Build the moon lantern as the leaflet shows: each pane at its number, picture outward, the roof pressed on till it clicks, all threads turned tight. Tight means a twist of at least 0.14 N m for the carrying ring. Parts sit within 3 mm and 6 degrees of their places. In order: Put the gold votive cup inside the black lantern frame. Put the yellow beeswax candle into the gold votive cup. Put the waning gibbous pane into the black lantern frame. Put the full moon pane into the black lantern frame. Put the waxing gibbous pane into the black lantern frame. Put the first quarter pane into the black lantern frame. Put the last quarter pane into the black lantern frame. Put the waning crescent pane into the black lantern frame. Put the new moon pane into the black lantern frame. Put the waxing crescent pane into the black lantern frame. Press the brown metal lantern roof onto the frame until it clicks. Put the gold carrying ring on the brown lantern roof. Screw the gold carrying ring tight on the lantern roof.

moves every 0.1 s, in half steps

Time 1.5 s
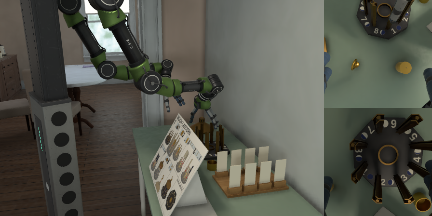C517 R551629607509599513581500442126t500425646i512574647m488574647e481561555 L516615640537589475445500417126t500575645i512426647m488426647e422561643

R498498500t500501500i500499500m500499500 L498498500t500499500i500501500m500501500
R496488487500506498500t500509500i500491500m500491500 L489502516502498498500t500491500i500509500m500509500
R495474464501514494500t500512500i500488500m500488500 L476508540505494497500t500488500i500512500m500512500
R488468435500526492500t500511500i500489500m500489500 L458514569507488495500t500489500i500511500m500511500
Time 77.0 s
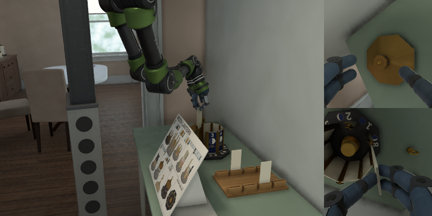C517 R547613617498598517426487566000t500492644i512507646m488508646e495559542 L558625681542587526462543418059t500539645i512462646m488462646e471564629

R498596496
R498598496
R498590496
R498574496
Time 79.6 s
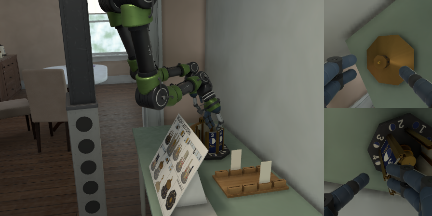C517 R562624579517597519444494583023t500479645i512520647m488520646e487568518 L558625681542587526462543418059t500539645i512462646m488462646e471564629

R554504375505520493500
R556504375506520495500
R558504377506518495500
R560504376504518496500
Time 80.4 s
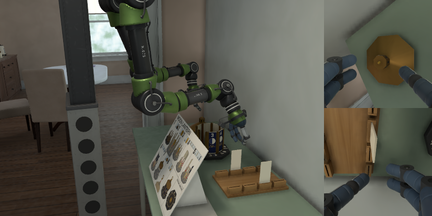C517 R583626539525595520463490592023t500479645i512520647m488520646e483569507 L558625680542587526462543418059t500539645i512462646m488462646e471564629

R567506382504518496500
R567506382503518494500
R565508384501518494500
R557512397501518494500
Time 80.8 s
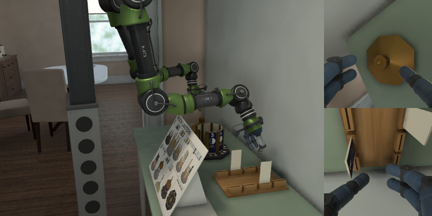C517 R595627520530594520472489595023t500479645i512520647m488520646e488569507 L558625680542587526462543418059t500539645i512462646m488462646e471564629

R545516416501514494500
R528512446500510496500
hold
R503500490
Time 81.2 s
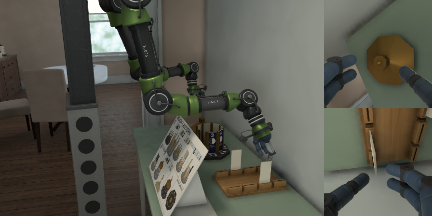C517 R600629511532593518477489597023t500479645i512520647m488520646e492568506 L558625680542587526462543418059t500539645i512462646m488462646e471564629

hold
hold
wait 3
R498500502
hold
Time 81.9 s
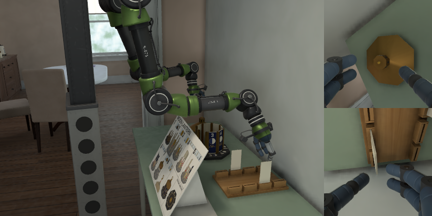C517 R600629511532593518477490597023t500479645i512520647m488520646e492568506 L558625680542587526462543418059t500539645i512462646m488462646e471564629

hold
hold
hold
R498518498t500504500i500495500m500496500
R498536498
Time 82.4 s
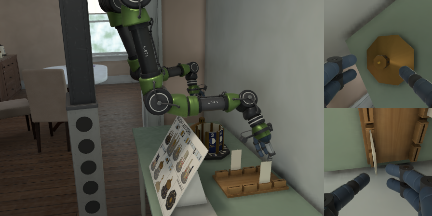C517 R600631511532593518477490597020t500481645i512518647m488518646e492568506 L558625680542587526462543418059t500539645i512462646m488462646e471564629

R498550498i500495500m500496501
R498550500t500504501i500494500m500496501
R498536500t500504501i500495500m500495500
Rt500504501i500494500m500494500
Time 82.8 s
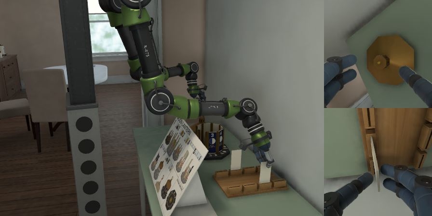C517 R600638511532593518477489597010t500485646i512512647m488513647e493568506 L558625680542587526462543418059t500539645i512462646m488462646e471564629

Rt500506500i500494500m500494500
R498500498t500506500i500494500m500494500
Rt500506500i500495500m500494500
Rt500502499i500498499m500498499
